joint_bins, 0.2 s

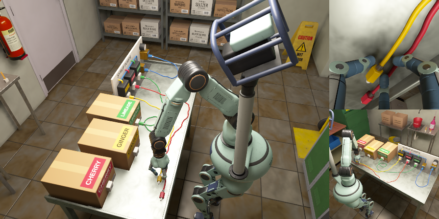R joints -41 31 121 5 23 -161, 267 298 20, -10 8 -99, -95 -29 7, 34, tips 0 -26 147, 22 13 146, -22 13 147. Torso joints 275. Base. Camera -22 929 1154, 28 -67 -69, -92 -39 0

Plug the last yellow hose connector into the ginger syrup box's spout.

128 129 128 128 127 127 62 128 128 128 128 128 128 128 128 128 128 128 128 128
